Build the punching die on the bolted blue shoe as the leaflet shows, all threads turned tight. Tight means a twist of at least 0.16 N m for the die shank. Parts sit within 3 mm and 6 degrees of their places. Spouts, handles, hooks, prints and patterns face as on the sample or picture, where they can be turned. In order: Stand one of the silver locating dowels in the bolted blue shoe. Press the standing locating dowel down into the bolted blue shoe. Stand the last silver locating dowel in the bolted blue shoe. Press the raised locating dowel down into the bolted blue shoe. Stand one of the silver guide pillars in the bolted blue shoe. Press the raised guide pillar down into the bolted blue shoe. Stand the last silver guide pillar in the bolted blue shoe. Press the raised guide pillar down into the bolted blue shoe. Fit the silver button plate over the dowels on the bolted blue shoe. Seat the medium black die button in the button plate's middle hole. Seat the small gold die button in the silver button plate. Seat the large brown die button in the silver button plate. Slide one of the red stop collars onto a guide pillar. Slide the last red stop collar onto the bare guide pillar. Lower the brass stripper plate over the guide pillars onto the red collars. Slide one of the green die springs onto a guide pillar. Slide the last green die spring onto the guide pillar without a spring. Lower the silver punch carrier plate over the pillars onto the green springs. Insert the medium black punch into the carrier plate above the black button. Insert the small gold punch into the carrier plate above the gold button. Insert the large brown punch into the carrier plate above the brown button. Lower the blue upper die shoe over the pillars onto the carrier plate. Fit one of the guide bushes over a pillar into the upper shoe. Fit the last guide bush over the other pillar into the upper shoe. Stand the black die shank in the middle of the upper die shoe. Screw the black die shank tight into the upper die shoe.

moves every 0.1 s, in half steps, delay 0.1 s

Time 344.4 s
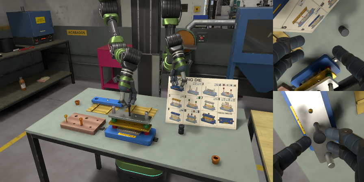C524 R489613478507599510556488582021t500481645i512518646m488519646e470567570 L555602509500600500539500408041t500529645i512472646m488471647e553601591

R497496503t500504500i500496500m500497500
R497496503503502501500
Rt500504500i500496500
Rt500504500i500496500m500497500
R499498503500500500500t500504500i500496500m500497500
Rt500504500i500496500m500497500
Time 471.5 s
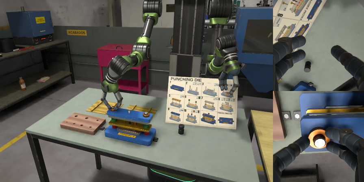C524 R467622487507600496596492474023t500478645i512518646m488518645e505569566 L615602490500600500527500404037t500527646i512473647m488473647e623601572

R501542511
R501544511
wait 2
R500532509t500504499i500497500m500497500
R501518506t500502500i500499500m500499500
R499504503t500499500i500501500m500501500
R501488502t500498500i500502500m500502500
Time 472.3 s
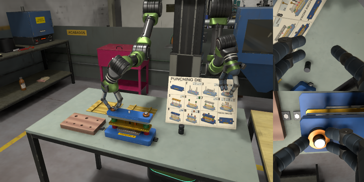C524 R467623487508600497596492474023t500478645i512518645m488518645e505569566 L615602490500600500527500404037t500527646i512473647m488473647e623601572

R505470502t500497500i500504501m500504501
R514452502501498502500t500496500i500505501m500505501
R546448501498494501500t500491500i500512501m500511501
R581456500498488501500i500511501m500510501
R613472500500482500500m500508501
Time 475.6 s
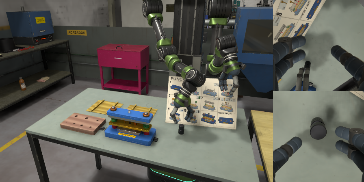C524 R558641483505600502594495534049t500467645i512533647m488533646e546573570 L614602490500600500527500404037t500527646i512473647m488473647e623601572

hold
R499510503t500504500i500495500m500495500
R500520504
R500532504t500505500i500495500m500495500
R499536503498498501500t500504500i500495500m500495500
R499534503t500504500i500495500m500495500
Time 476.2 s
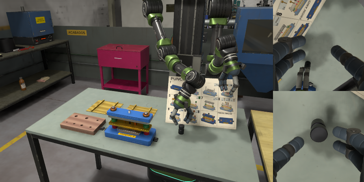C524 R558644483505600502594495534041t500470645i512528647m488528646e546573570 L614602490500600500527500404037t500527646i512473647m488473647e623601573

R499528503t500504500i500495500m500495500
R499520503t500504500i500495500m500495500
R499514503t500504500i500495500m500495500
Rt500504500i500495500m500495500
R499502503t500504500i500495500m500495500
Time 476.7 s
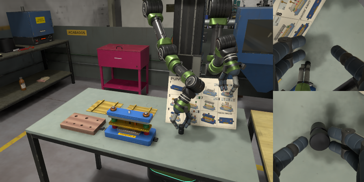C524 R558650483504600501594496535028t500476645i512521647m488521646e547571568 L614602490500600500527500404037t500527646i512473647m488473647e623601573

Rt500501500i500498500m500495500
Rt500505498i500496498m500496498
Rt500518493i500486495m500488495
Rt500529486i500478491m500480491
R496488505t500530485i500477490m500477490
R493468508i500476490
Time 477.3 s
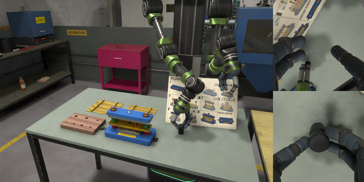C524 R558651483504600501594496535020t500480644i512517646m488518646e547571568 L614602490500600500527500404037t500527646i512473647m488473647e623601573

R477446516500498500500m500476490
R457430529500496500500
R434420541500492500500
R416416546500490500500
R402414542500488500500
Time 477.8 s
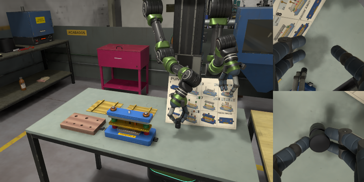C524 R552641486504600501593496537020t500481644i512517646m488518646e543579575 L615602490500600500527500404037t500527646i512473647m488473647e623601573

R397414536500488500500
R394414526501488502500
R392416518501488502500
R389418508501488502500
R389418499500488500500
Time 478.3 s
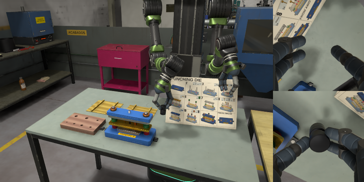C524 R531624492504600502589496545020t500481644i512517646m488518646e533586583 L614602490500600500527500404037t500527646i512473647m488473647e623601572

R388420488500488500500
R388422479500488500500
R389426470500488500500
R393428459500490500500
R402438454501490502500
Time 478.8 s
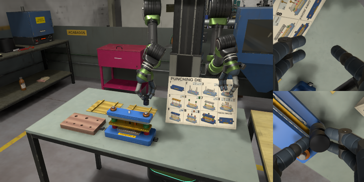C524 R509608489504600502585495552020t500481644i512517646m488518646e524583578 L614602490500600500527500404037t500527646i512473647m488473647e623601573

R414448452499490503500
R432464456
R450482465498496501500
R468494478
R483498489
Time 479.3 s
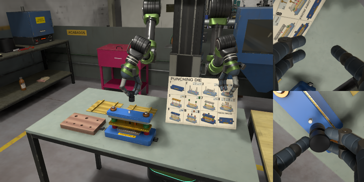C524 R492599480503600503582496557020t500481644i512517646m488518646e516574568 L614602490500600500527500404037t500527646i512473647m488473647e623601573

hold
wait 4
R502498504
hold
hold
R500518504501500497500
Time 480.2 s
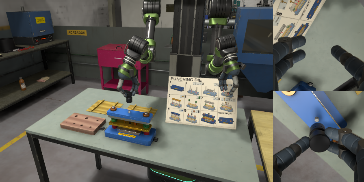C524 R490600478503600503582496557020t500481644i512517646m488518646e515573567 L614602490500600500527500404037t500527646i512473647m488473647e623601573

R498538505503500496500
R495554507504500495500
R495554507504500495500
R496544505
R498536505
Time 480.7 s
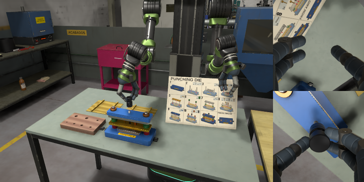C524 R490606478505600504582493557020t500481644i512517646m488518646e515574568 L614602490500600500527500404037t500527646i512473647m488473647e623601573

R500526504
R500520504t500527487i500476489m500475489
R499516503
R501514502
R501510502
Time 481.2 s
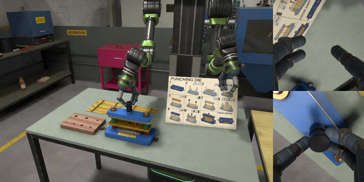C524 R489613479506600505582492557020t500481644i512517646m488518646e515575569 L614602490500600500527500404037t500527646i512473647m488473647e623601573

hold
hold
hold
hold
R502500504500516500500
R502500504500532500500
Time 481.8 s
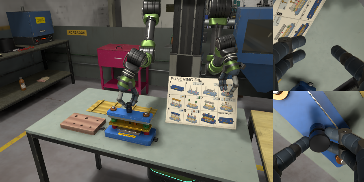C524 R489614479506600505582492557020t500481644i512517646m488517646e515575569 L614602490500600500527500404037t500527646i512473647m488473647e623601573

R502500504500544500500
R502500504500550500500
R502500504500550500500
R502500504500552500500
R502500504500552500500
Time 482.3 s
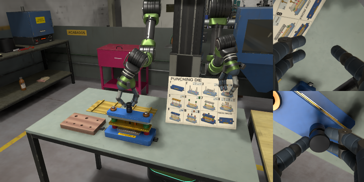C524 R489614479507600503594492533020t500481644i512517646m488517646e515573567 L614602490500600500527500404037t500527646i512473647m488473647e623601573

R502500504500552500500
R502500504500552500500
R502500504502552499500
R502500504502552499500
R502500504500550500500
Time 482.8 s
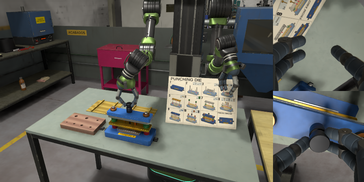C524 R489614479508600500600492497019t500481644i512517646m488517646e515568563 L614602490500600500527500404037t500527646i512473647m488473647e623601573

R502500504500536500500
hold
hold
hold
hold
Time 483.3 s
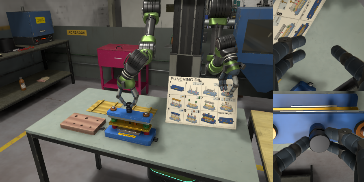C524 R489614479508600499596492475020t500481644i512517646m488517646e515565561 L614602490500600500527500404037t500527646i512473647m488473647e623601573

Rt500521491i500481492m500481492
Rt500507498i500493498m500493498
Rt500499500i500501500m500501500
Rt500498500i500502500m500502500
Ri500502500m500502500
hold
Ri500501500m500501500
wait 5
R499498503500498500500
R499492503499490503500
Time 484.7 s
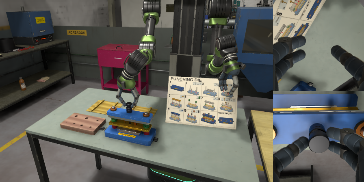C524 R489615479508600499596492475026t500477644i512520646m488520646e515565561 L614602490500600500527500404037t500527646i512473647m488473647e623601573

R501486502501482506500
R502482504500476509500
R502478504500474509500
R502478504500472509500t500501499
R501478502499474507500
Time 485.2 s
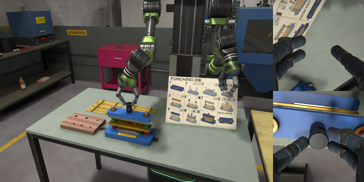C524 R489612479504600500599496488026t500477644i512520646m488520646e516567562 L614602490500600500527500404037t500527646i512473647m488473647e623601573

R500486504501480506500i500501500m500501500
R500492504t500500501i500503500m500502500
Rt500498502m500502500
Rm500502500
hold
R499498503
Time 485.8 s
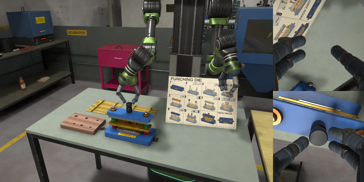C524 R489610479500600501600500499029t500476645i512523646m488523646e517569563 L614602490500600500527500404037t500527646i512473647m488473647e623601573

R499498503500492500500t500504500i500495500m500496500
R499498503500478500500
R499498503499452498500t500504500m500496500
R501498502499422498500t500506498i500496499m500496499
R501498502499398498500t500501500i500499500m500499500
R499498503498384501500t500505499i500496499m500496499
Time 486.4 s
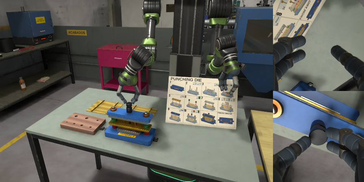C524 R489610479501600501598499521020t500481645i512518646m488519646e517572566 L614602490500600500527500404037t500527646i512473647m488473647e623601573

R499498503498380501500t500498501i500501500m500501500
R499498503498378501500i500501501m500501501
R498502501498400501500i500502501
R498510501497436499500
R498514501497492499500
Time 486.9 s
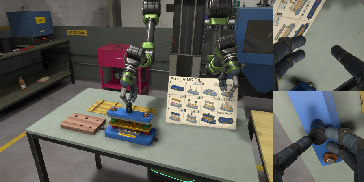C524 R490610479500600501551499586020t500481645i512518647m488518647e514579574 L614602490500600500527500404037t500527646i512473647m488473647e623601573

R499510503500550500500
R500504504500594500500
R500504504500618500500
R500502504500626500500
R498502505501630502500
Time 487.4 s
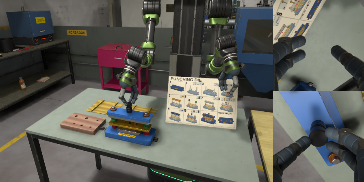C524 R489611479501600501574499567021t500480645i512518647m488519647e516578573 L614602490500600500527500404037t500527646i512473647m488473647e623601573

R498502505501630502500
R498502505502630504500t500502501
R499502507501630502500
R501502506501632502500
R500498509503610501500t500502500
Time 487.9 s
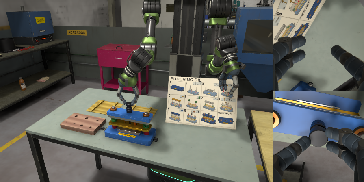C524 R489611479501600499599498484021t500480646i512518647m488519647e517566561 L614602490500600500527500404037t500527646i512473647m488473647e623601573

R500490509503570501500
R501488506503512501500t500503499
R502488504501452502500
R501490502500408500500
R498494505500384500500
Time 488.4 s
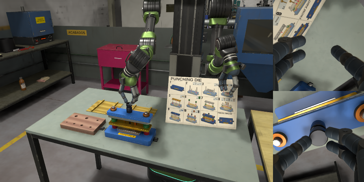C524 R489610479501600500586499449020t500482646i512518647m488519647e516559556 L614602490500600500527500404037t500527646i512473647m488473647e623601573

R497496504500376500500t500499500
R497498504499374503500
R497498504499372503500
R499500503498372501500t500499500
R499498503498372501500
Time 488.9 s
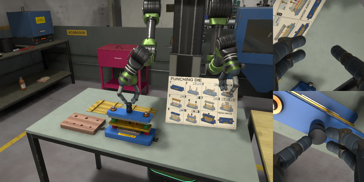C524 R490610479501600501595499532020t500481645i512518647m488519647e517573567 L614602490500600500527500404037t500527646i512473647m488473647e623601573

R499498503498372501500
R498502501498394501500
R496510502498434501500
R498514501498492501500
R499512503498550501500
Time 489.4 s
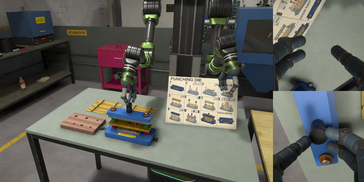C524 R490610479500600501544499590020t500481645i512518647m488519647e514580575 L614602490500600500527500404037t500527646i512473647m488473647e623601573

R500506504500594500500
R500504504500616500500
R500502504500626500500
R498502505500630500500t500501500
R498502505501632502500
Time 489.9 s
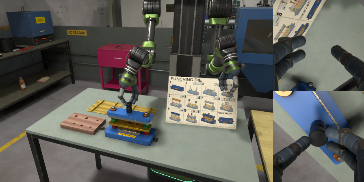C524 R489611479501600500584499554022t500480645i512518647m488519647e516577571 L614602490500600500527500404037t500527646i512473647m488473647e623601573

R498502505501632502500t500502500
R501502506501630502500
R501502506501630502500
R500496509503608501500t500502500
R500488509503570501500t500503500
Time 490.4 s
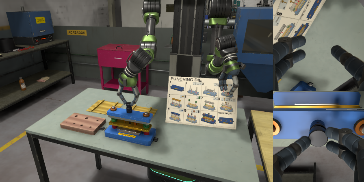C524 R489611478501600499594498466022t500480646i512518647m488519647e516563559 L614602490500600500527500404037t500527646i512473647m488473647e623601573

R501486506503512501500
R500488504501452502500
R501492502500408500500
R498496505500384500500t500499500
R497496504500376500500
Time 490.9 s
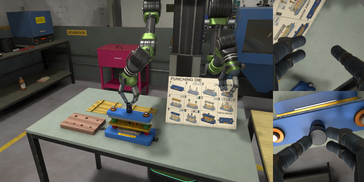C524 R490610479501600500592499462019t500482646i512518647m488519647e516562558 L614602490500600500527500404037t500527646i512473647m488473647e623601573

R497498504499374503500
R499498503499372503500
R499498503498372501500
R499498503498372501500
R499498503498372501500
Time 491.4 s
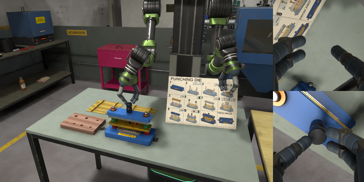C524 R490610479501600501588499548020t500481646i512518647m488519647e517576570 L614602490500600500527500404037t500527646i512473647m488473647e623601573

R498498501498394501500
R496498502496434502500
R498498501
hold
hold
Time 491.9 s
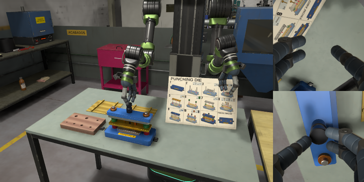C524 R489610478500600500541500591020t500481646i512518647m488519647e514580575 L614602490500600500527500404037t500527646i512473647m488473647e623601573

hold
R500508504
R500514504502506499500
R498516505502540499500
R498508505502578499500
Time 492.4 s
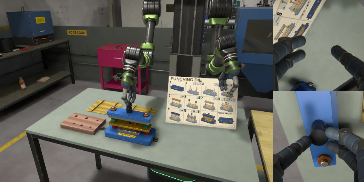C524 R489611479500600500542500591020t500481646i512518647m488519647e514580576 L614602490500600500527500404037t500527646i512473647m488473647e623601573

R500504504500608500500
R500504504500622500500
R500504504501628502500
R498504505501630502500
R498504505501630502500
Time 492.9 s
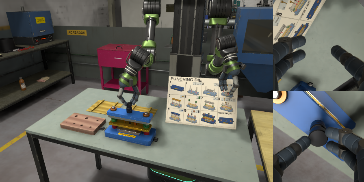C524 R489611479501600500593499537022t500480646i512518647m488519647e517576570 L614602490500600500527500404037t500527646i512473647m488473647e623601573

R499504507501630502500
R499502507501630502500t500502500
R500500509503624501500
R500494509503590501500
R499486507503544501500t500502500
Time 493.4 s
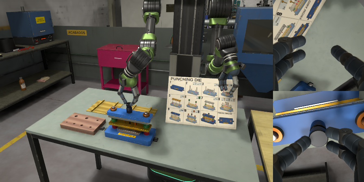C524 R489611479501600499587499451021t500480646i512518647m488519647e516561558 L614602490500600500527500404037t500527646i512473647m488473647e623601573

R500486504500480500500t500502499
R501488502500428500500
R500494504500392500500t500500499
R500496504500378500500
R497498504500374500500t500499501
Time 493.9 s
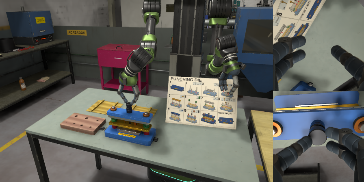C524 R490610479501600500598499478019t500482645i512518647m488519647e517563559 L615602490500600500527500404037t500527646i512473647m488473647e623601573

R496498502498372501500
R496498502498372501500
R499498503498372501500
R499498503498374501500
R501500502498380501500
